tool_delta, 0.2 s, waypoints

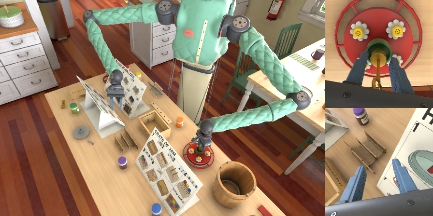R -254 1054 975, 2 74 -67, -100 0 -2, 46. L 303 1162 760, 0 100 0, -33 0 94, 37. Base. Camera 2053, 4 73 68, 100 -5 0

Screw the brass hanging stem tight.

R500500500 L500500500500500495500 B500500500
